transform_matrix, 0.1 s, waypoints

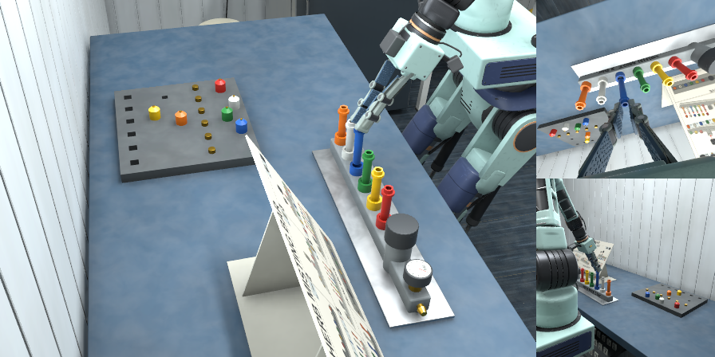R 426 352 166, 50 1 -87, 0 100 0, 15. Base. Camera 794 1314 834, -15 -77 -62, -98 20 -1
matrix: -0.866 -0.003 0.500 0.426 0.000 1.000 0.006 0.352 -0.500 0.005 -0.866 0.166; gripper: 0.015
base: 0.000 0.000 0.000

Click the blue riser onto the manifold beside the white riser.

matrix: -0.864 0.001 0.504 0.424 0.004 1.000 0.004 0.353 -0.504 0.005 -0.864 0.145; gripper: 0.000
base: 0.001 0.000 0.000
